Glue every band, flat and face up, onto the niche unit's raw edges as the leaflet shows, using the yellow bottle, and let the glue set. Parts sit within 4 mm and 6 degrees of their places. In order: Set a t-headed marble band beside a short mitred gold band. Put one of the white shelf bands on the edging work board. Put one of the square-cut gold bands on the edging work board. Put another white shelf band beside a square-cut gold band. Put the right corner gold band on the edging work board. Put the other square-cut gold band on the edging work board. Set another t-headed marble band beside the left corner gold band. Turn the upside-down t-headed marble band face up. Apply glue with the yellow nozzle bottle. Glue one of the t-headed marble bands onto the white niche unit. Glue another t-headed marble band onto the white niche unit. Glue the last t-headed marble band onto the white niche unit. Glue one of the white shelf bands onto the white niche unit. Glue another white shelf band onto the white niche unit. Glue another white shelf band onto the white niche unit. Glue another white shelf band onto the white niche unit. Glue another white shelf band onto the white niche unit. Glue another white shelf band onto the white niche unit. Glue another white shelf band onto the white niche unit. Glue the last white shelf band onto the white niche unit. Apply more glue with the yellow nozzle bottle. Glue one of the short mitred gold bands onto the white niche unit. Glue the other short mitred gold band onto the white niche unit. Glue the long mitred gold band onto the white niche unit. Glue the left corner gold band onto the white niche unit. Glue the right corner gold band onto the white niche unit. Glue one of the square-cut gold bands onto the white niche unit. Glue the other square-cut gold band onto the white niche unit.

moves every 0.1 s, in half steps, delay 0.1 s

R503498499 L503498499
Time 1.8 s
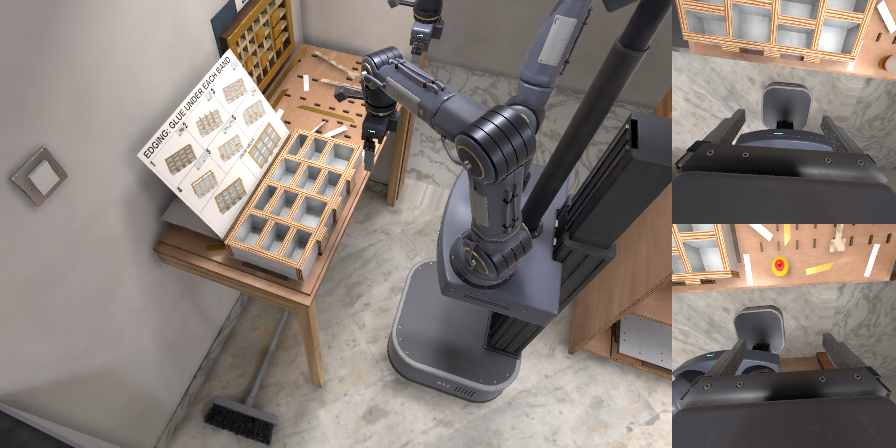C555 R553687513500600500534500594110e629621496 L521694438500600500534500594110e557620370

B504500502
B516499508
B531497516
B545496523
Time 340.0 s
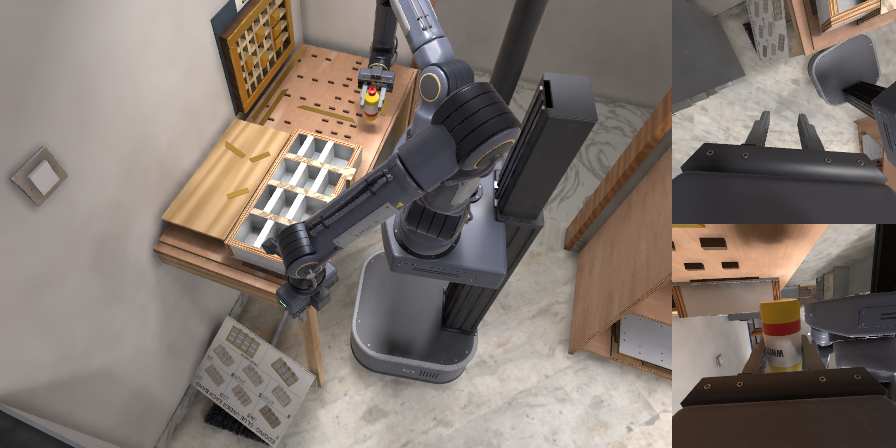C555 R523729517483522404598500482043e535642553 L484707343500600501573499569039e544603362

R495486496522466499500
R494488495522466501500
R494490495522468501500
R491490496523468504500
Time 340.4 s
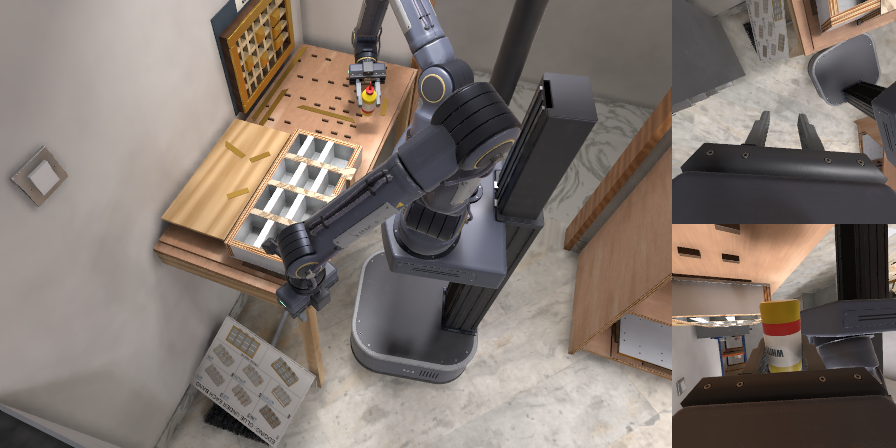C555 R521727516506538408600500507043e532633544 L484707343500600501573499569039e544603362

R490492498523468504500
R488494497522466505500
R486496496521466507500
R486496498520466509500
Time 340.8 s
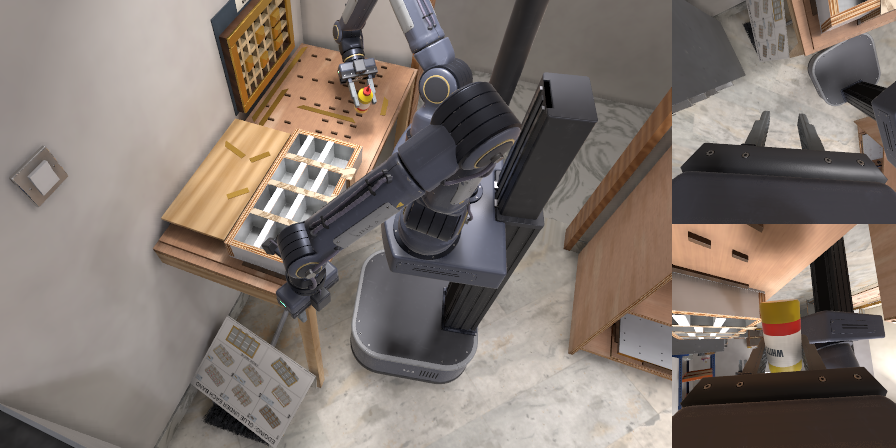C555 R518725516528554421594500534043e529625535 L484707343500600501573499569039e544603362

R486498498520468509500
R486498498519468511500
R484500497519468511500
R483500499518468513500
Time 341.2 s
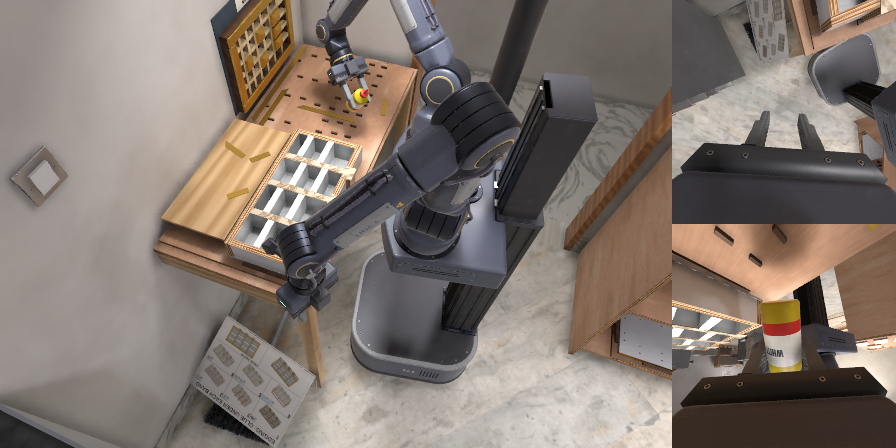C555 R515725515541567438583500555043e528621528 L484707343500600501573499569039e544603362

R483500499518468515500
R481498498517468516500
R480498500517468516500
R480500500517466516500
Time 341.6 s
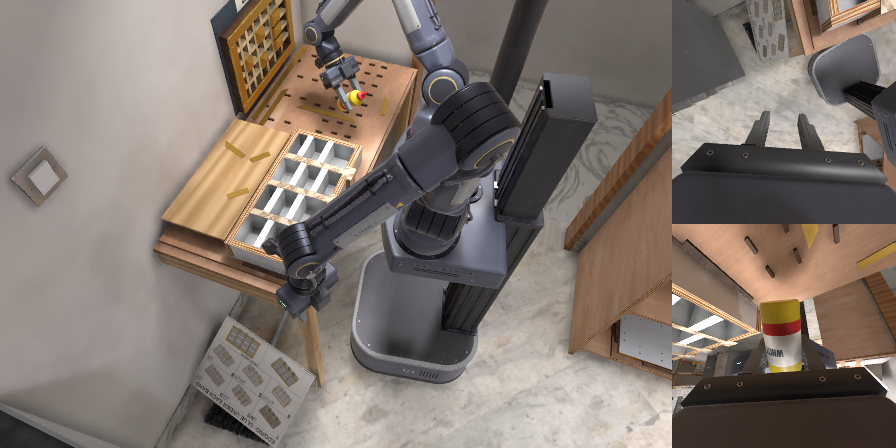C555 R511726515545577455570501571043e528618524 L484707343500600501573499569039e544603362

R478500499514466517500
R479498497511466518500
R479498497511468520500
R479498497511468520500
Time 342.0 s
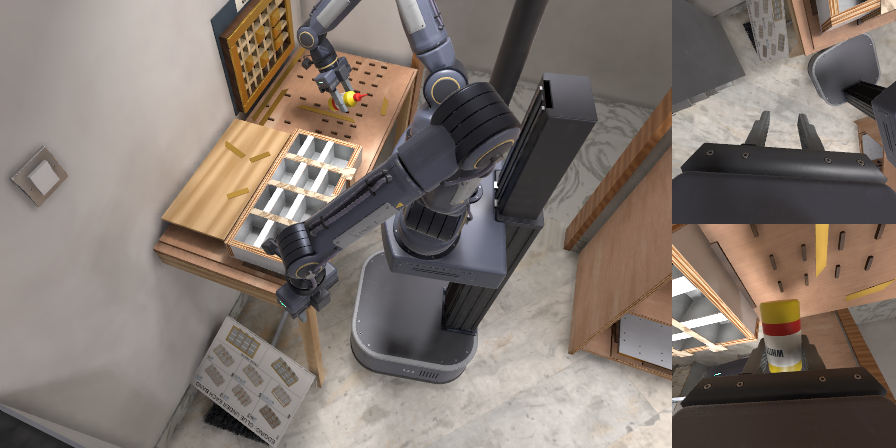C555 R505726515542588477548500588043e530614518 L484707343500600501573499569039e544603362

R477498496511468520500
R477498496508468521500
R478496495506468520500
R479496493504470520500
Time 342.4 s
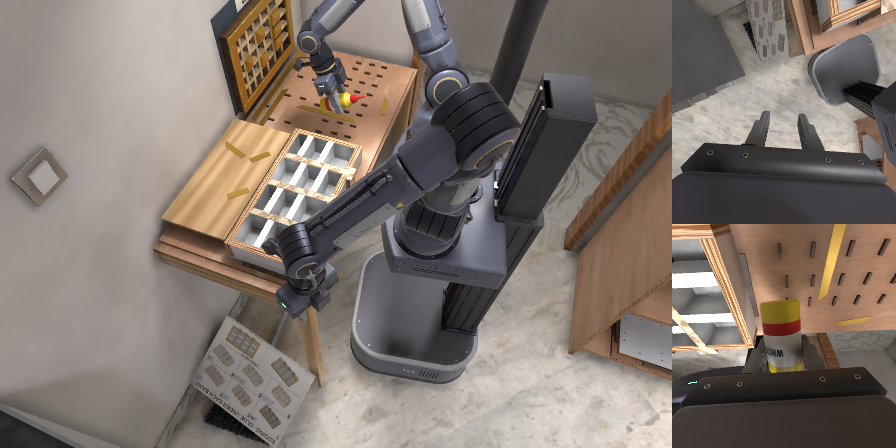C555 R501726514534594490529500596043e532612516 L484707343500600501573499569039e544603362

R487498494502480514500
R496498498
hold
hold
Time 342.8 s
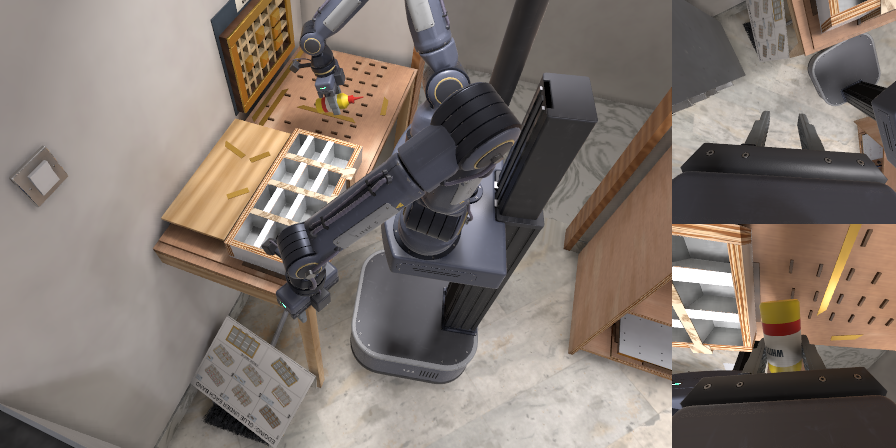C555 R498726513527596495517500598043e535611515 L484707343500600501573499569039e544603362

R494498493502486510500
R486496487503474519500
R483494484501468522500
R484494482501466522500
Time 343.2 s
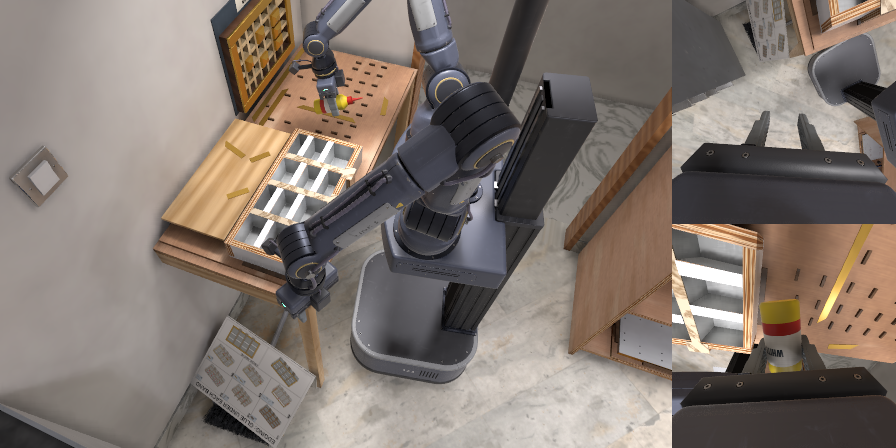C555 R496725511520598499505500600043e536610514 L484707343500600501573499569039e544603362

R489496480499466522500
R492496479496468523500
R495496478496468523500
R497494477495468522500
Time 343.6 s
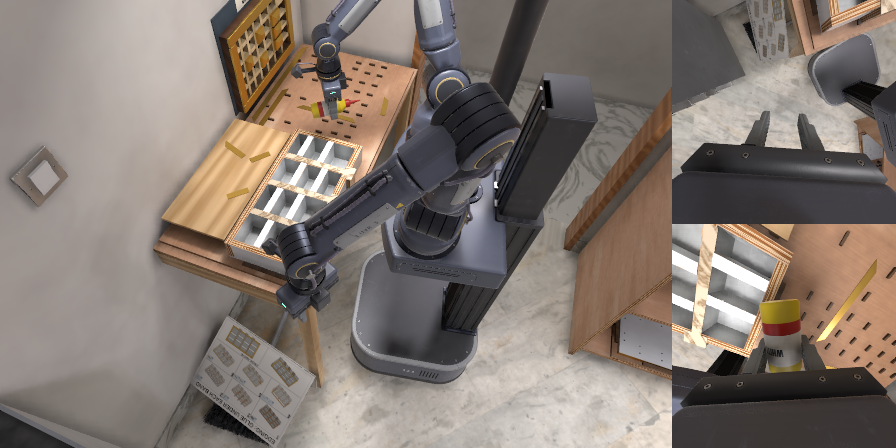C555 R494725507501600500478500598043e544607514 L484707343500600501573499569039e544603362

R500494476493468521500
R503494475492468523500
R506494476490466522500
R509496475489466519500
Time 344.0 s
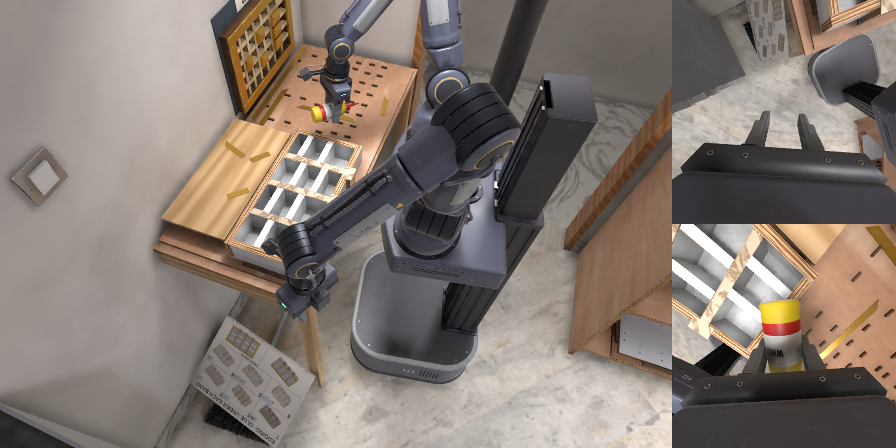C555 R493724502488599495458500591043e549606515 L484707343500600501573499569039e544603362

R509496475489468519500
R509494475487468518500
R512494474485468518500
R511494476485468518500
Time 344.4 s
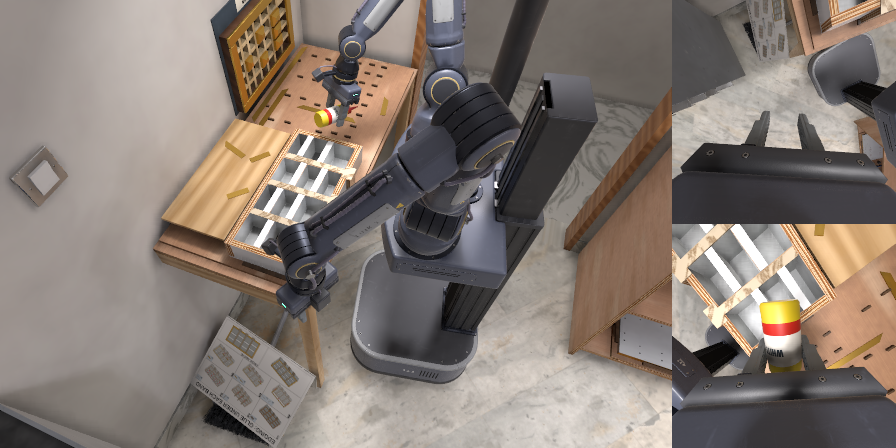C555 R495723497478596482437500578043e555606518 L484707343500600501573499569039e544603362

R511496481488474512500
R509496484490478508500
R508496486491482509500
R508496486491482509500
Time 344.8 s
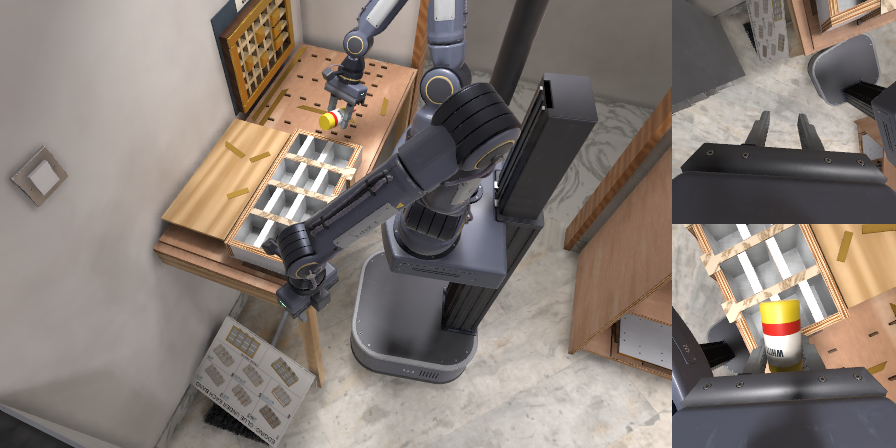C555 R497723493474592469424500566043e558607521 L484707343500600501573499569039e544603362

R510494483487476509500
R513494477484470510500
R514494473482468511500
R517494472480466511500
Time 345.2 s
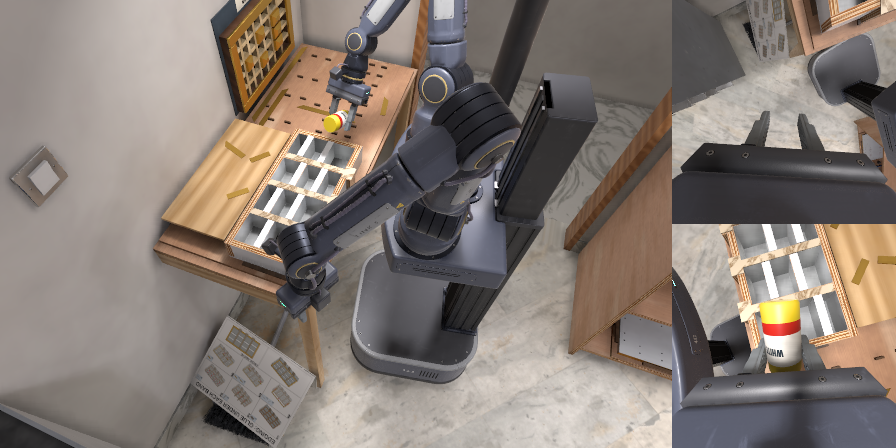C555 R498722489474586456414500551043e559608525 L484707343500600501573499569039e544603362

R516494474478466510500
R516494474478466510500
R518494475479468508500
R520492476478466505500
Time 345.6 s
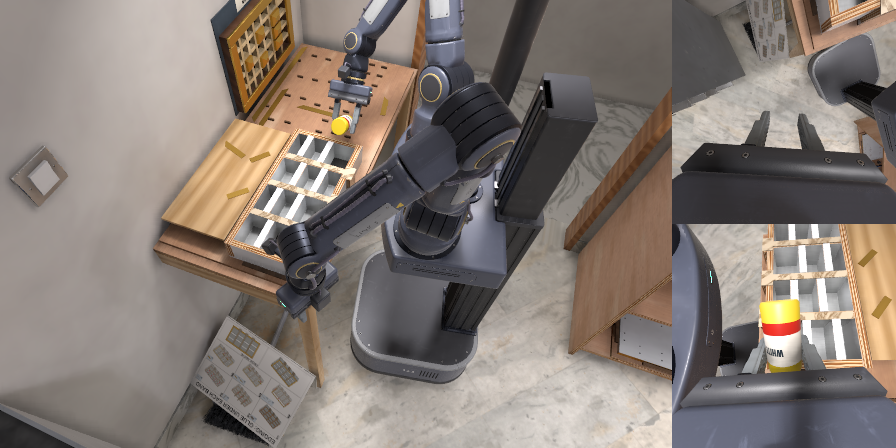C555 R501721483481576438404500529043e557612531 L484707343500600501573499569039e544603362

R520494474477466503500
R521496472479470502500
R531508455486478502500
R539520443493490501500
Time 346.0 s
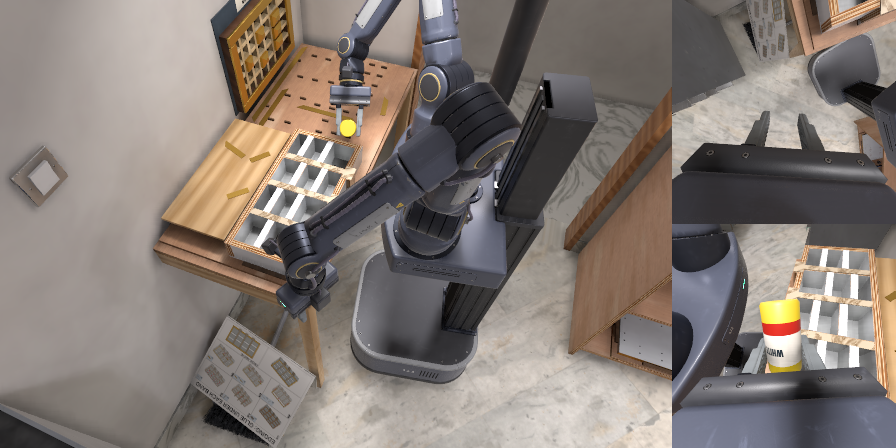C555 R506721476496565424400500505043e551620540 L484707343500600501573499569039e544603362

R532532453
R518536475
R508524493
hold
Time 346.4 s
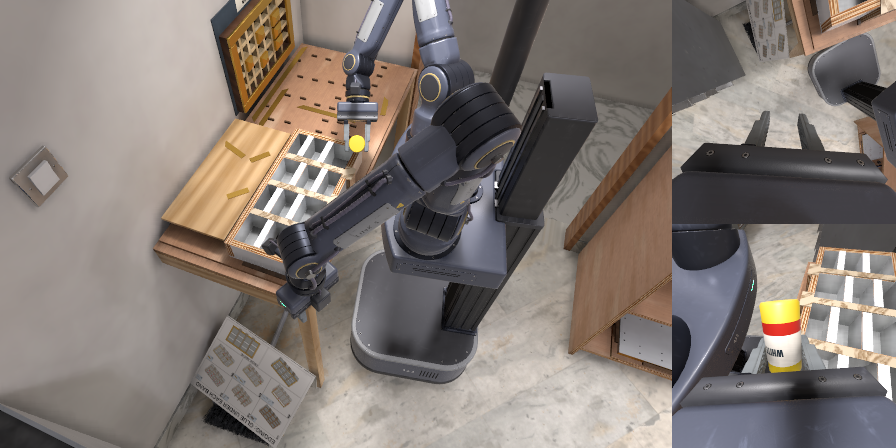C555 R511727469497564423400500504043e546625544 L484707343500600501573499569039e544603362

hold
R503498499
R500500500
R484506506
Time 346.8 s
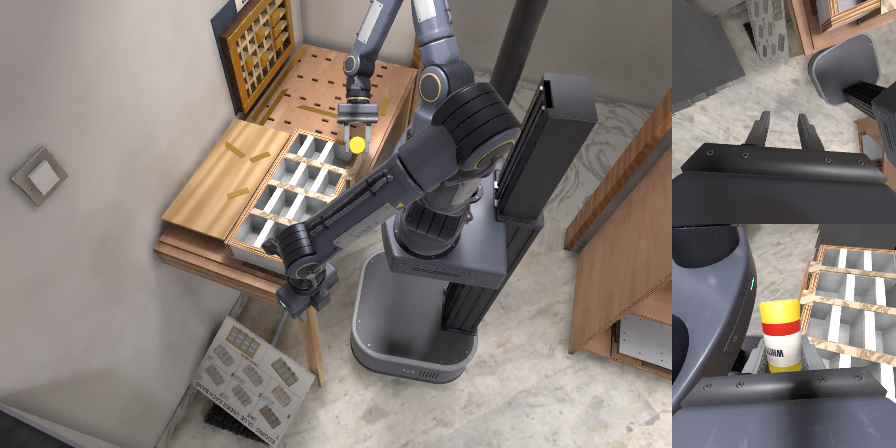C555 R511728469497564423400500504043e545626544 L484707343500600501573499569039e544603362

R466512513500504500500
R448510518500506500500e475512502
R437502522500508500500e477506496
R440492521501508503500
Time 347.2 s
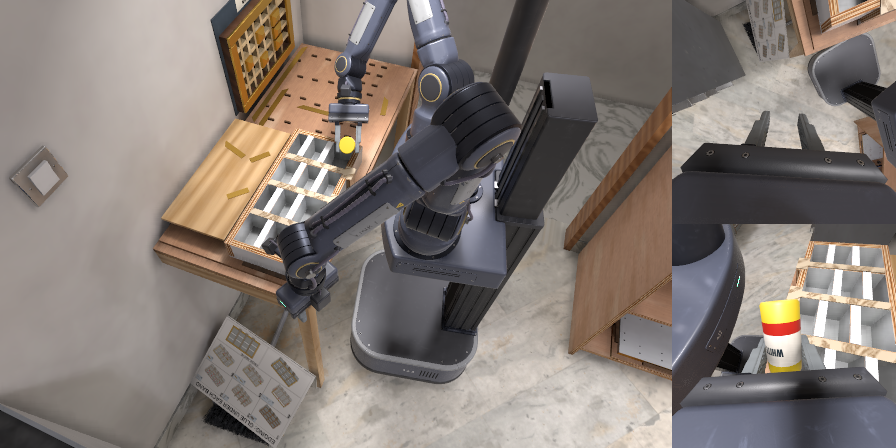C555 R502730472495564424400500507043e542628545 L484707343500600501573499569039e544603362

R452486518499506502500
R450488519500506500500
R439494523500508500500
R434498525500508500500
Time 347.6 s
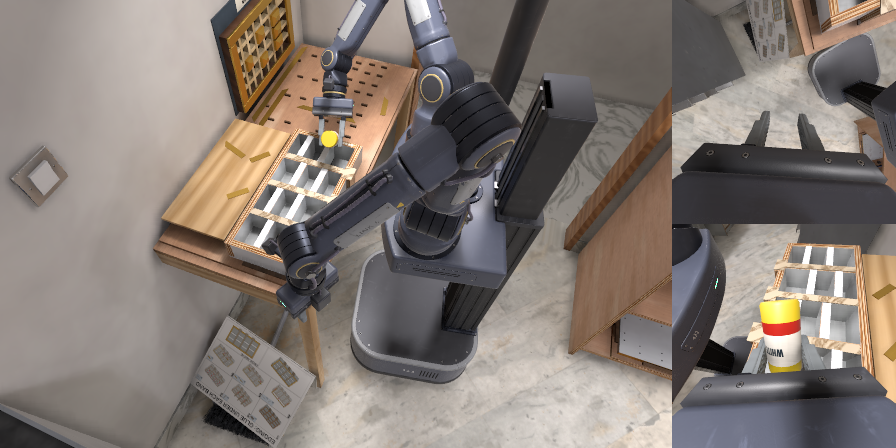C555 R488728477491564424401500513043e538629544 L484707343500600501573499569039e544603362

R438500525500508500500
R446506522500508500500
R452510520499508502500
R447508520499506502500
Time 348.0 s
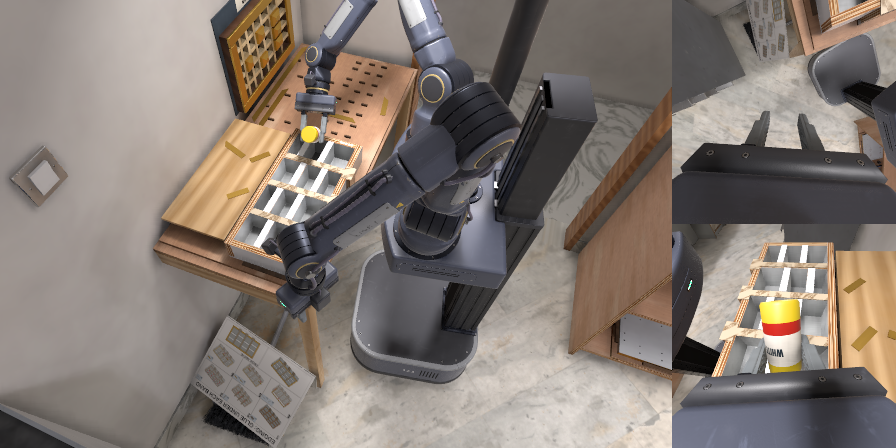C555 R476729482487564424402500518043e533633545 L484707343500600501573499569039e544603362

R437500522502508501500
R435492517502508501500
R441488504499506502500
R454496479499504502500
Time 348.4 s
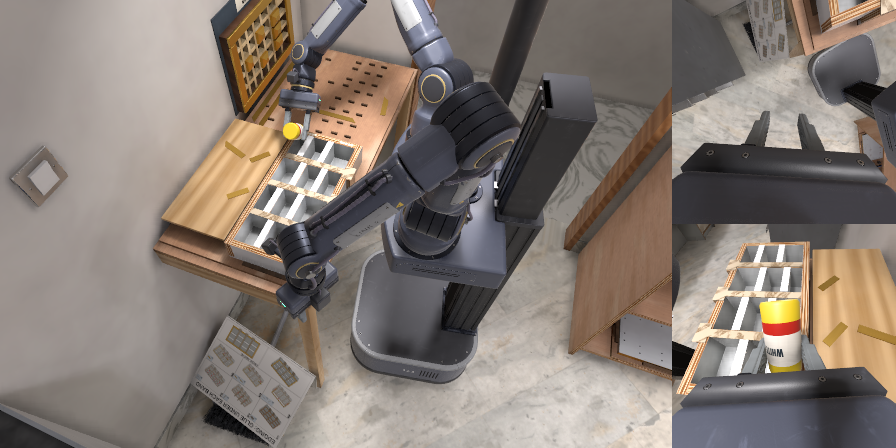C555 R465729485483565426402500522043e529635544 L484707343500600501573499569039e544603362

R466506458
R475506445500502500500
R478498442e464502473
R481490445
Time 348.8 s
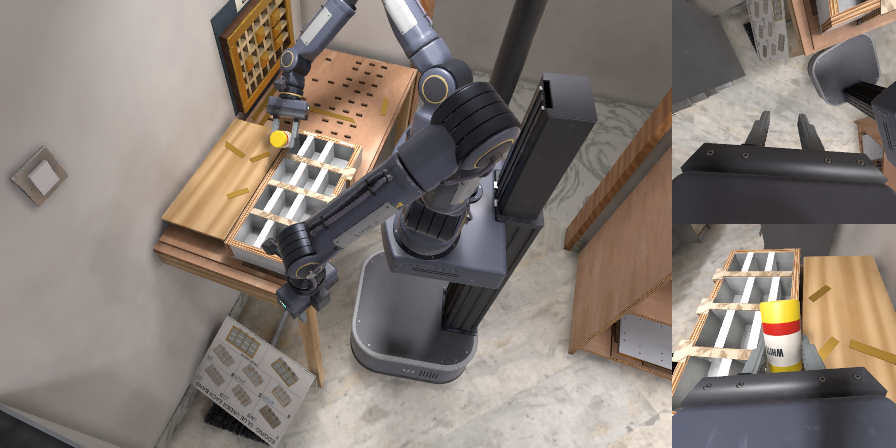C555 R457730476482564426403500524043e522638542 L484707343500600501573499569039e544603362

R485486456
R486488454
R484494449
R481498445
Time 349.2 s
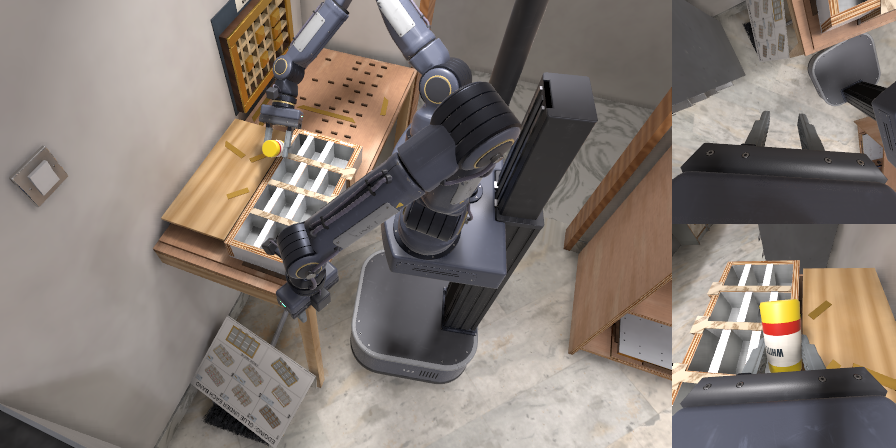C555 R453728466482564426403500524043e517637536 L484707343500600501573499569039e544602362

R480498447
R482504452
R485510456
R484508453
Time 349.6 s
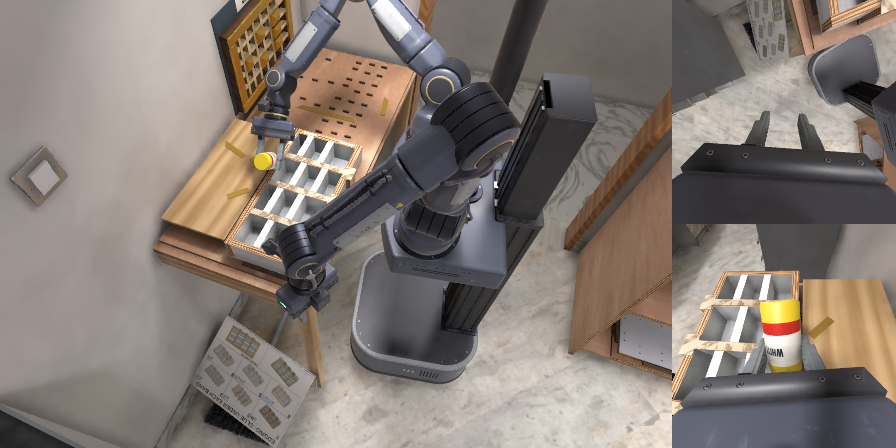C555 R449729455482564426403500524043e510639531 L484707343500600501573499569039e544602362

R481500445
R482492448
R485486456
R487488457
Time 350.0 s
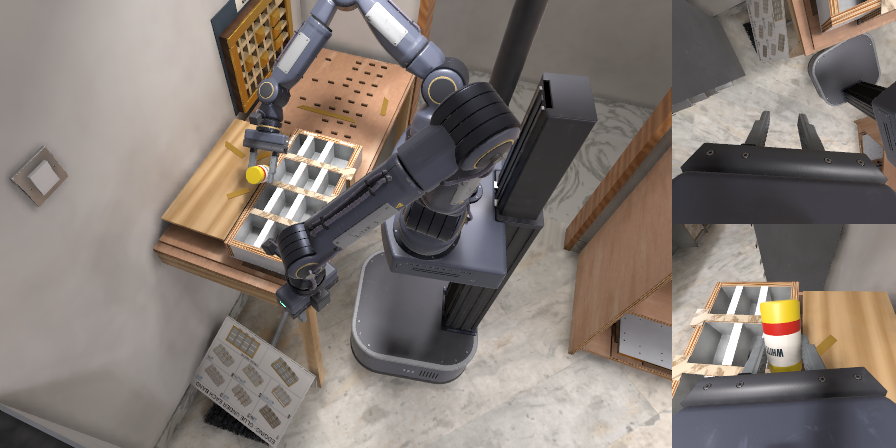C555 R444729444482564426403500524043e504641524 L484707343500600501573499569039e544602362

R483492451
R480496447
R481498450
R485504456
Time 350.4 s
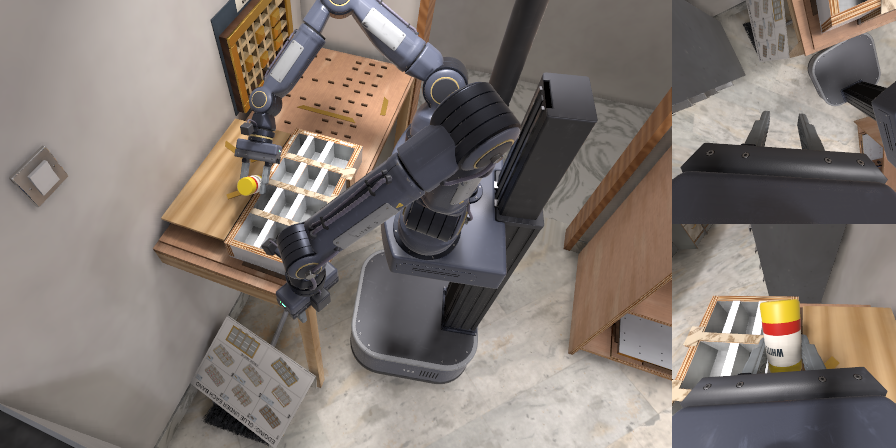C555 R440728433482564426403500524043e499642515 L484707343500600501573499569039e544602362

R486510458
R482508452
R481500445
R482492448e486502448
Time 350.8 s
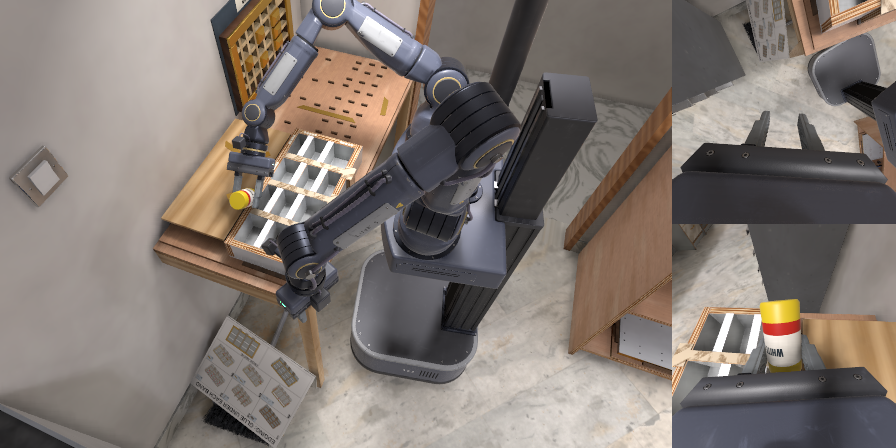C555 R436730422482565426403500524043e494645507 L484707343500600501573499569039e544602362

R485486456
R485486456
R483492451
R482498448
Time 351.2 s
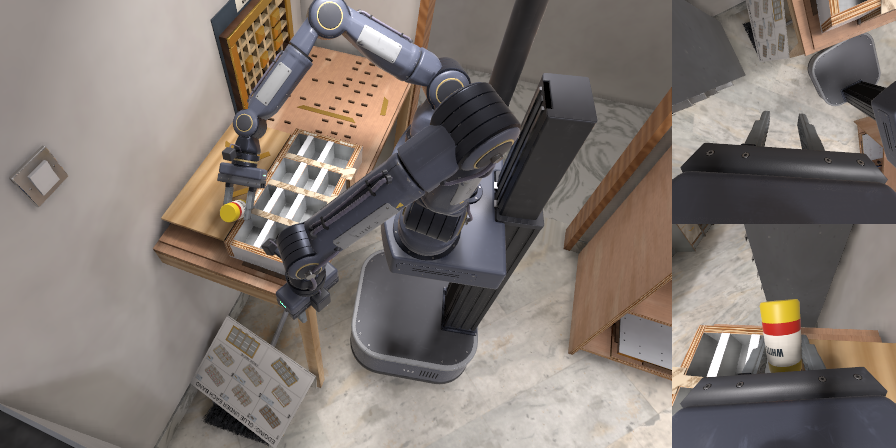C555 R432728413482564426403500524043e493645500 L484707343500600501573499569039e544603363

R481500450
R484502453
R486508458
R483506455
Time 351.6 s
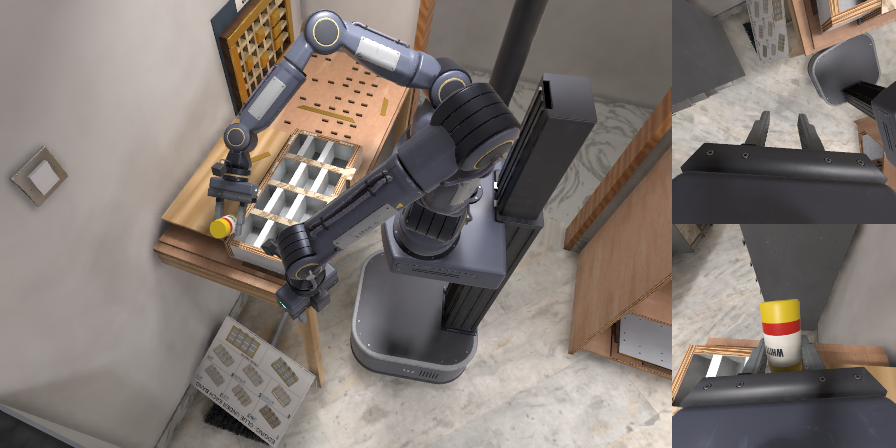C555 R428729403482565426403500524043e490649490 L484707342500600501573499569039e544603363

R480500447
R483490440
R488484444
R495486467
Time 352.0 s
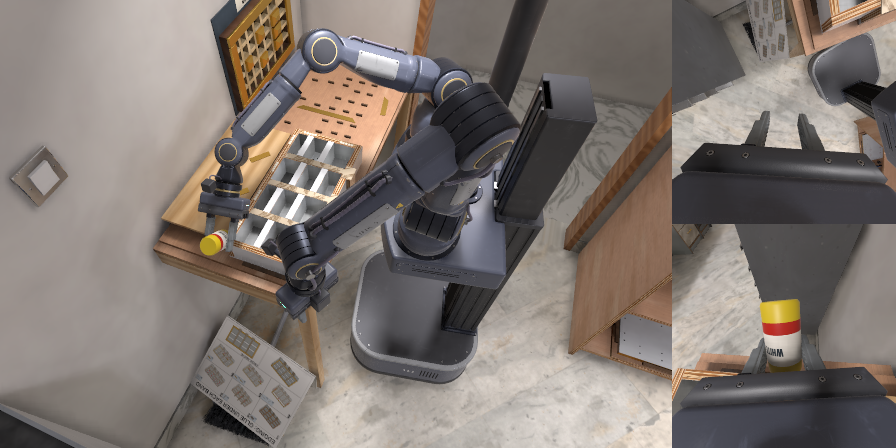C555 R424729391482564426403500523043e488653479 L484707342500600501573499569039e544603363

hold
hold
hold
R502498501
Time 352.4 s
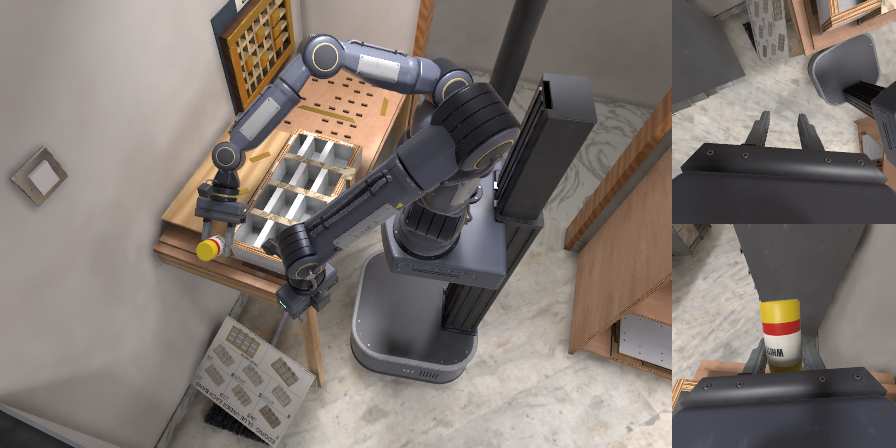C555 R423728388482564426403500524043e489654475 L484707343500600501573499569039e544603363

hold
R511500494500498500500
R531506481500496500500
R551508470500494500500
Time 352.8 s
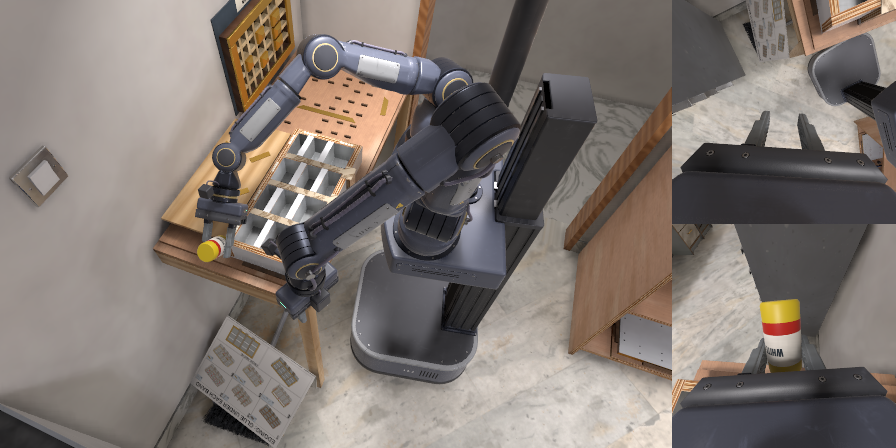C555 R425729387483564426403500523043e489654475 L484707343500600501573499569039e544603363

R564504470500492500500
R565494477500492500500
R557488482500492500500
R554484483500492500500
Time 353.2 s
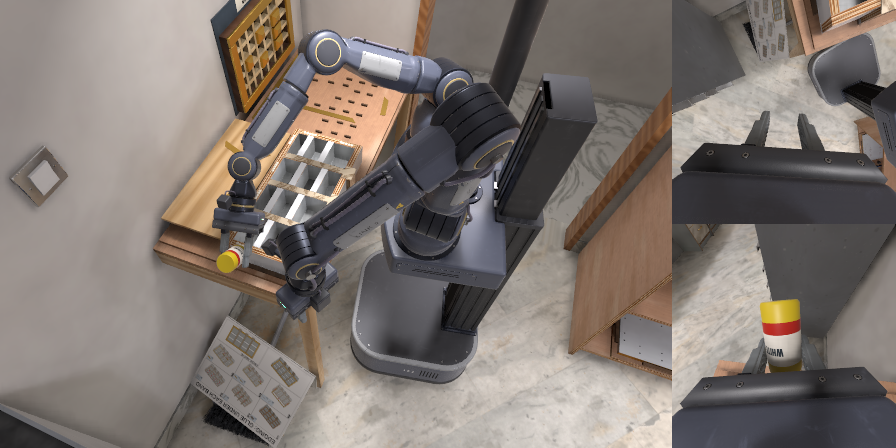C555 R437729381486565425402500518043e490651474 L484707342500600501573499569039e544603363

R559490481498492499500
R567496478498492499500
R570498477500492500500e510482493
R565502479499492502500e509484489
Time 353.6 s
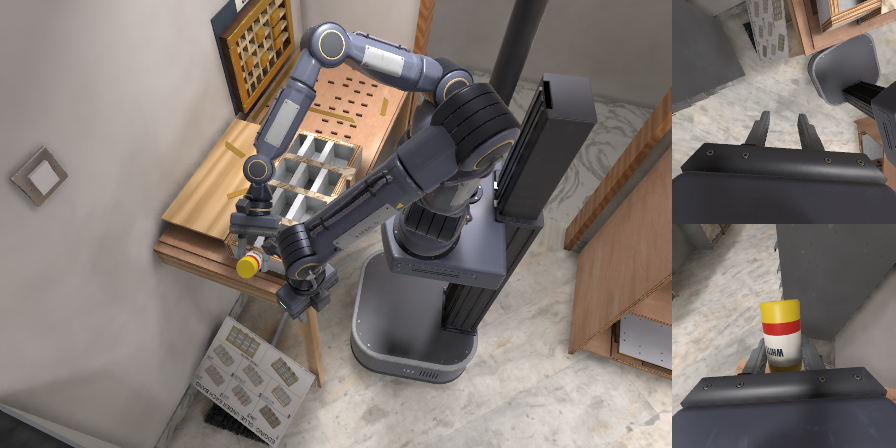C555 R449728376491564424401501512043e492647475 L484707343500600501573499569039e544603363

R554508483500494500500e503496493
R553510484500494500500e500502496
R562504480500492500500
R568494480500492500500
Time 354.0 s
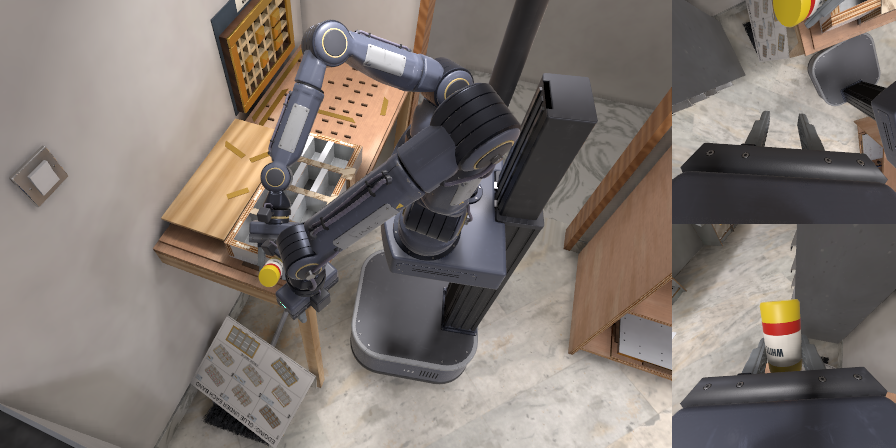C555 R461730372494564424400500508043e493645473 L484707343500600501573499569039e544603362

R568488487500494500500
R552488506500496500500
R540500529498496499500
R532508550
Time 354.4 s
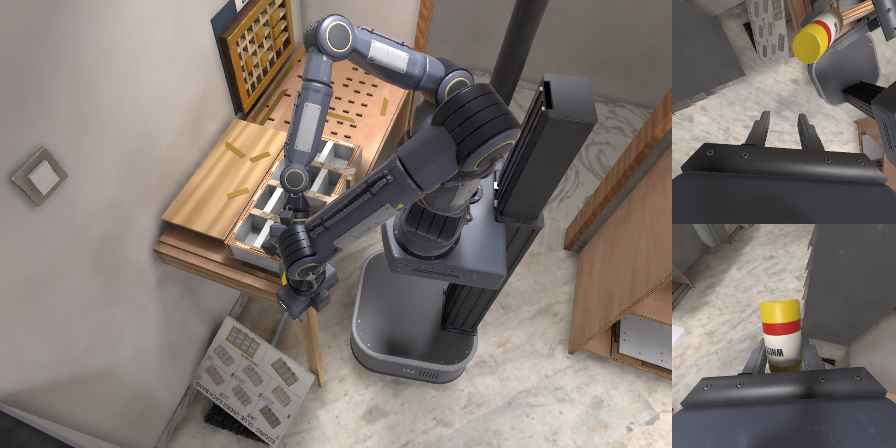C555 R474729372498564424400500503043e494642475 L484707342500600501573499569039e544603362

R530506564
R527496563
R522488554
R522486549
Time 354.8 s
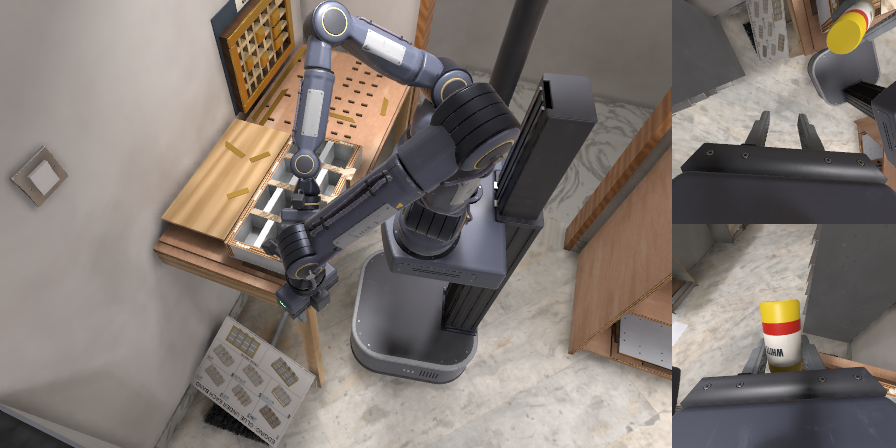C555 R479729384498564423400500503043e494642488 L484707343500600501573499569039e544603362

R523492552
R524496559
R525498562
R525502557
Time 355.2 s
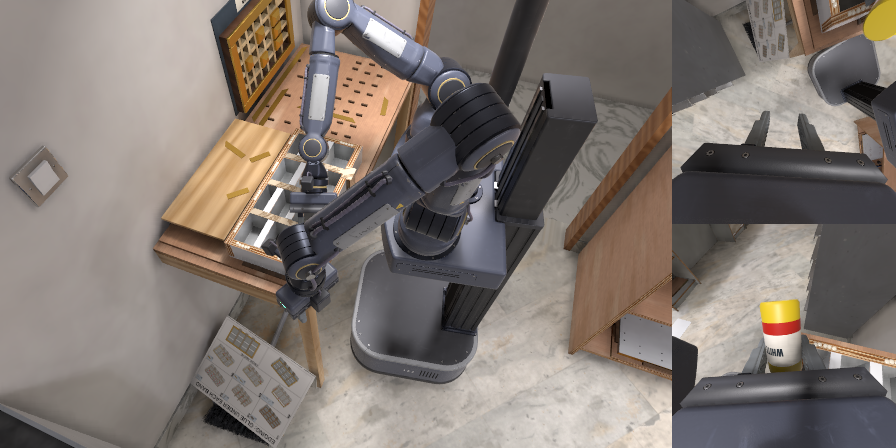C555 R483728394498564423400500503043e495640497 L484707342500600501573499569039e544603362

R522508549
R518510543
R519506546
R521496547
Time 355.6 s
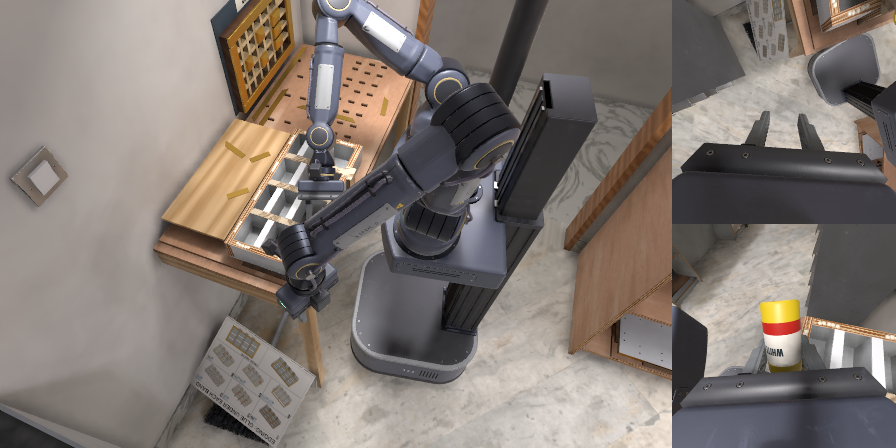C555 R487730405498564423400500503043e497642510 L484707342500600501573499569039e544603362

R519488546
R519486546
R522492549
R524496555
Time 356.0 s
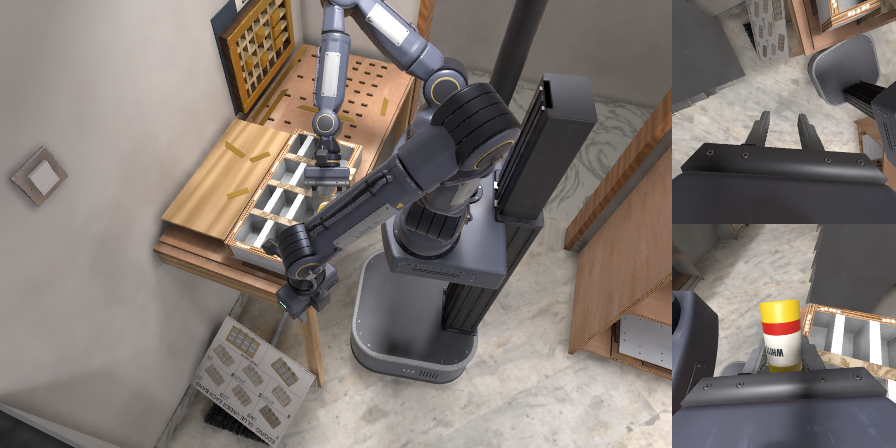C555 R491728414498564423400500503043e501640517 L484707343500600501573499569039e544603362

R523498556
R523502552
R521510547
R520512544
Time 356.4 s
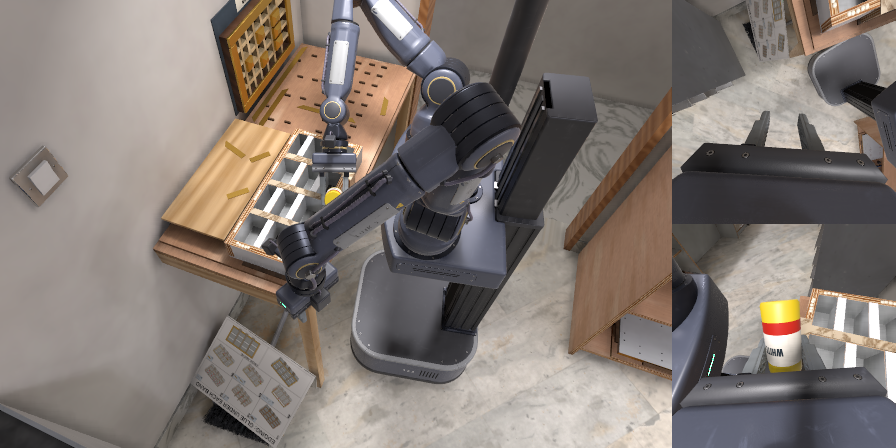C555 R495728425498564423400500503043e507640527 L484707343500600501573499569039e544603362

R520506544
R519496546
R518488543e541478525
R519486546e546476525
